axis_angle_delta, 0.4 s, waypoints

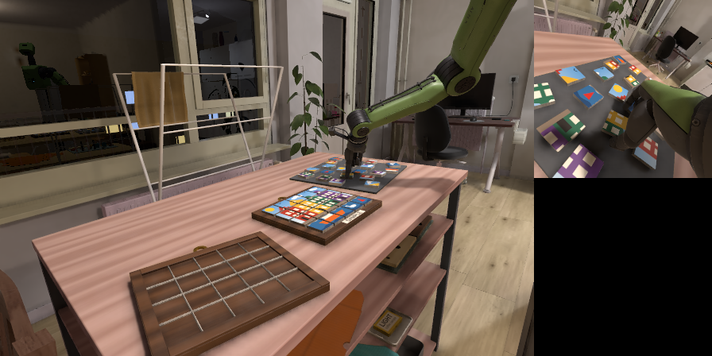R 293 -553 28, 11 -6 -99, -33 -94 2, 40, tips 15 9 124, 15 85 125, 6 44 74, -10 40 66. Base. Camera 555 513 335, 4 -96 -29, -100 -2 -5

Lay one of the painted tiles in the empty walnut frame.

position: 0.0 0.0 -0.4; rotation: 0.99 -0.10 0.06 0.1; gripper: 4.1; thumb: 0.0 0.0 0.0; index: 0.0 0.0 0.0; middle: 0.0 0.0 0.0; ring: 0.0 0.0 0.0
base: 0.0 0.0 0.0
